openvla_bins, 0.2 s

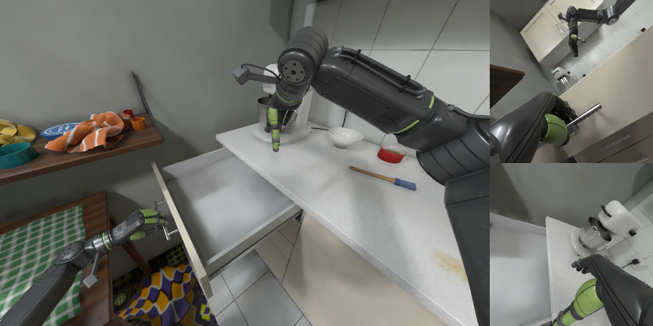R 80 -74 467, 0 82 57, 0 -57 82, 96, tips 15 -12 123, 21 106 124, 4 106 125, -13 107 122, -28 104 102. L -291 220 579, 64 21 74, -47 87 16, 4, tips 15 -40 124, 22 -58 126, 4 -59 125, -12 -61 122, -27 -54 108. Base. Head 0 35. Camera 1317, 0 -82 -58

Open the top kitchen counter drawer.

128 128 128 128 128 128 255 128 128 128 128 128 128 128 128 128 128 128 128 128 128 128 125 129 126 128 128 128 0 128 128 128 128 128 128 128 128 128 128 128 128 128 128 128 128 128 128 128 128
